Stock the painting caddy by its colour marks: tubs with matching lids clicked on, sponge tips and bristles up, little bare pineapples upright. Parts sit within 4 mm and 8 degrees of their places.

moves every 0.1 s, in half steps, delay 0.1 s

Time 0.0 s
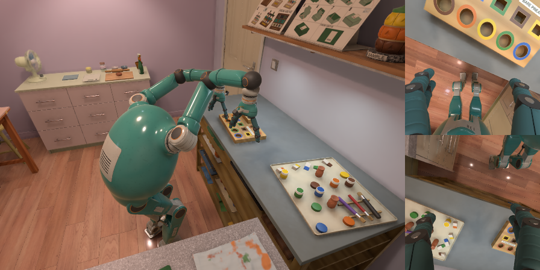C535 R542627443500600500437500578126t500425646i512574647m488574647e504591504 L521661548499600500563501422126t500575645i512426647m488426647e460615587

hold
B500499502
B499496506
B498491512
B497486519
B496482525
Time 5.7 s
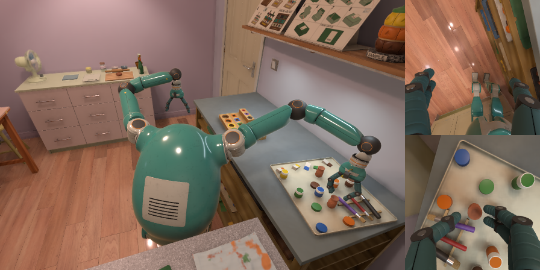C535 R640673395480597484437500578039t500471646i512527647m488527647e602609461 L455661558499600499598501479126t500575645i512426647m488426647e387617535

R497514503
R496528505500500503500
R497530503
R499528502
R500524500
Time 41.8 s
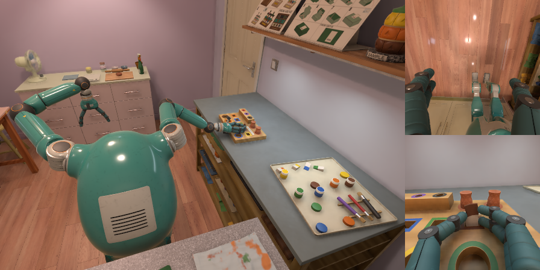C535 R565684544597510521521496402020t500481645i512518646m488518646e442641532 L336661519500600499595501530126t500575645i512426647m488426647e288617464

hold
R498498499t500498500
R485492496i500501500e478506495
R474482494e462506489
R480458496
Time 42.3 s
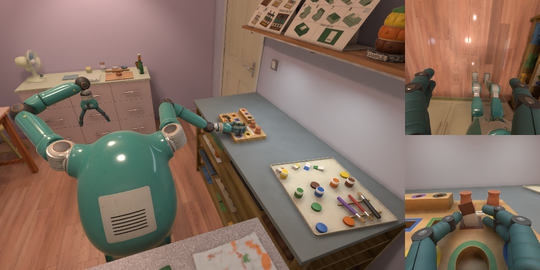C535 R563684544597511521521496402034t500473645i512524646m488525646e440641532 L336661519500600499595501530126t500575645i512426647m488426647e288617464

R493438499
R500440500
R501454498
R500474500
hold
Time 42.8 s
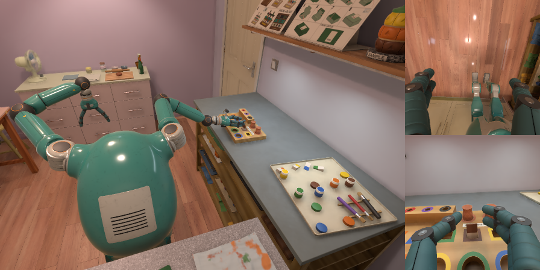C535 R561670543597511521521496402034t500473645i512525646m488525646e436632530 L336661519500600499595501530126t500575645i512426647m488426647e288617464

hold
hold
B500499497
B501496487
B502492472
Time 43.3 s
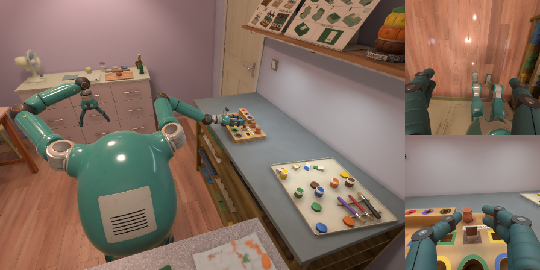C535 R561669543597510521521496402034t500473645i512525646m488525646e436631530 L336661519500600499595501530126t500575645i512426647m488426647e288617464

B504487458
B504484447
B505481438
B505480432
B505479428
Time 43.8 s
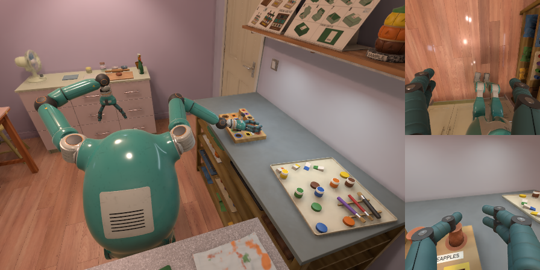C535 R587669520599510504505496400034t500473645i512525646m488525646e462631528 L361661534500600499599501514126t500575645i512426647m488426647e305617488

B505478428
B504479431
B504481438
B504484447
B503488458
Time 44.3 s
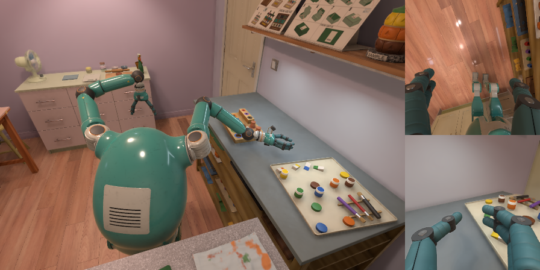C535 R620669476597511478478496402034t500473645i512525646m488525646e500631516 L405661548499600499599501487126t500575645i512426647m488426647e339617519

B502492471
B501496485
hold
hold
hold
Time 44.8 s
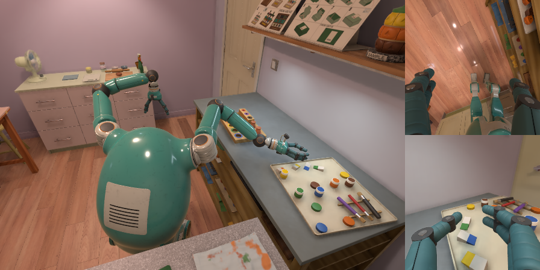C535 R628669458594511469469496405034t500473645i512525646m488525646e513631509 L422661551499600499598501478126t500575645i512426647m488426647e353617528

hold
hold
hold
hold
R499500502496502505500t500501500
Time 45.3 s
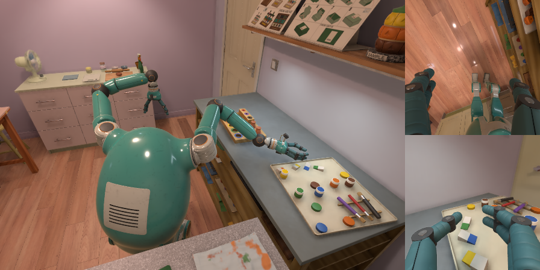C535 R628669458594510469469496405034t500473645i512525646m488525646e513631510 L421661551499600499598501478126t500575645i512426647m488426647e352617528

R499500502493504512500t500502500m500499500
R499502502488504521500t500501500i500501500m500501500
R497508503484506526500t500501500i500499500m500499500
R497512503481508529500i500500501
R499512504480508530500
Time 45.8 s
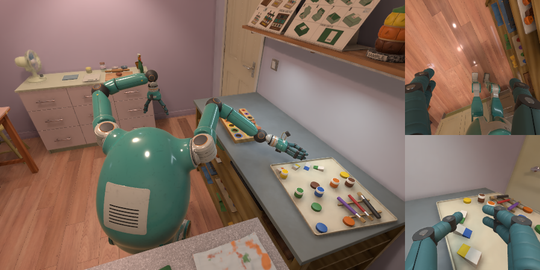C535 R627671459590522463467481408033t500475645i512525646m488525646e511629510 L421661551499600499598501478126t500575645i512426647m488426647e352617528

R499512504483508530500
R497512503484508531500t500499500
R499510502487508534500
R500508503493506536500
R500508503497504534500
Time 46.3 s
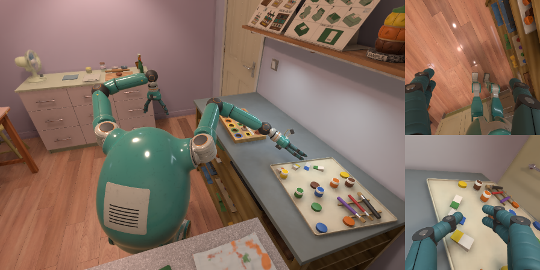C535 R626674459577542452470458415033t500474645i512525647m488524646e512629509 L421661551499600499598501478126t500575645i512426647m488426647e352617528

R500508500499504536500
R502508501498502537500
R502506501499500536500
R502508501499496536500
R502508501501494537500e541462469
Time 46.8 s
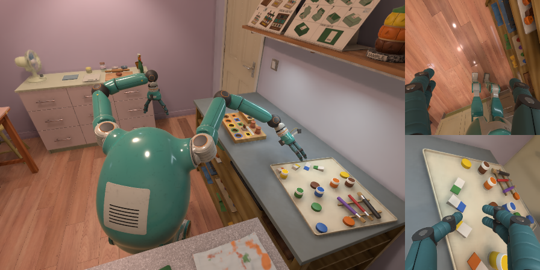C535 R626677459560562450482449416033t500474645i512525647m488524646e522616504 L421661551499600499598501478126t500575645i512426647m488426647e352617528

R502506501502492535500
R502506501503490534500
R500506500505488535500
R501506498505488535500
R503506500507486532500
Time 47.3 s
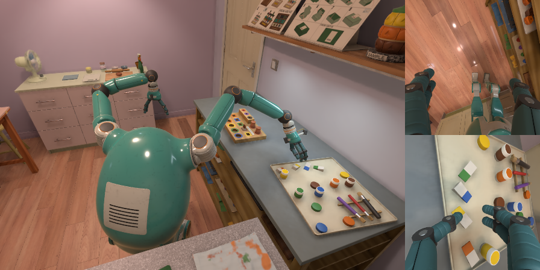C535 R626679460537582456510449414033t500474645i512525647m488524646e533606494 L421661551499600499598501478126t500575645i512426647m488426647e352617528

R503506500510486532500
R501506498513486531500
R501506498514484530500
R501506498517482527500
R501506498518482525500e537498458
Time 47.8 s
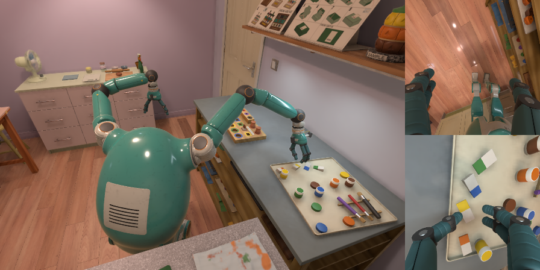C535 R626682460516594469536465413033t500474645i512525647m488524646e546599480 L421661551499600499598501478126t500575645i512426647m488426647e352617528

R503506497518482525500e534512468
R504506498518480525500e534516468
R503508500518480523500e533516470
R501508498515480520500e529518475
R501506498508484515500e521516481
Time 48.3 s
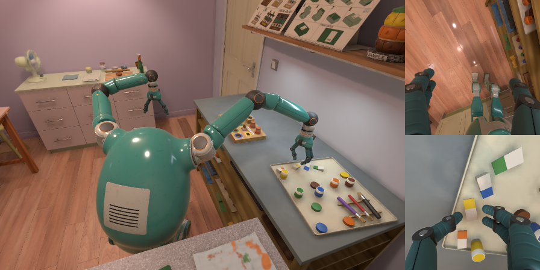C535 R626684460498599487557490418033t500474645i512525647m488524646e555601470 L421661551499600499598501478126t500575645i512426647m488426647e352617528

R501504498504486508500
R500504500501492506500
hold
R500500500500500500500
hold
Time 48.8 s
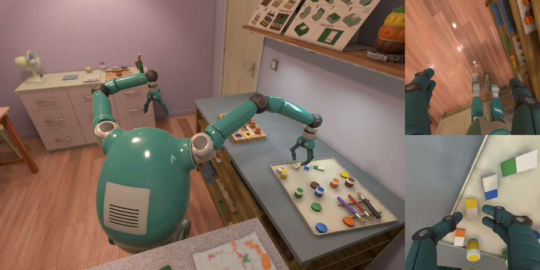C535 R626685460492599489564496423033t500474645i512525647m488524646e559604467 L421661551499600499598501478126t500575645i512426647m488426647e352617528

R498502499
R495512493
R491520490
R492520494
R497518497
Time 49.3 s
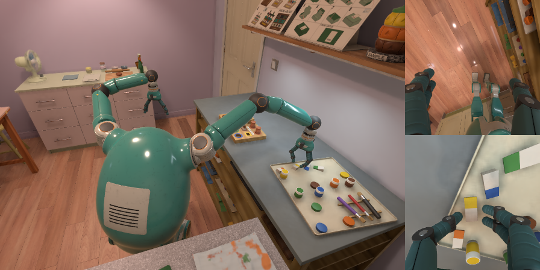C535 R625687458492599489564496423033t500474645i512525647m488524646e559604467 L421661551499600499598501478126t500575645i512426647m488426647e352617528

R498518499
R498518499
R500516500
R500514500
R500510500
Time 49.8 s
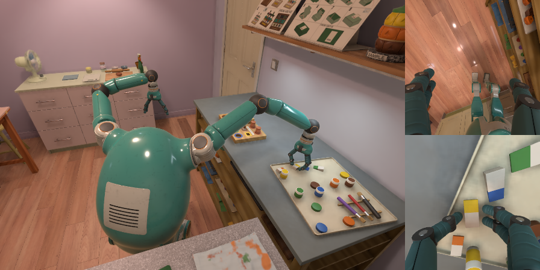C535 R624692458492599489564496423033t500474645i512525647m488524646e559605468 L421661551499600499598501478126t500575645i512426647m488426647e352617528

R500508500
hold
R500508500500498500500
Rt500500501
hold
Rt500500501i500499500
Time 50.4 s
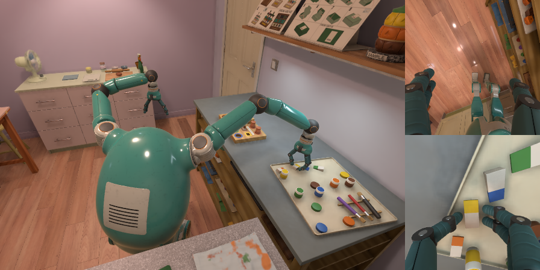C535 R624692458493599489564496424033t500475645i512525647m488524646e559605468 L421661551499600499598501478126t500575645i512426647m488426647e352617528

R501502498
R503498497
R505498494
R508498491
R511500493
R511500499
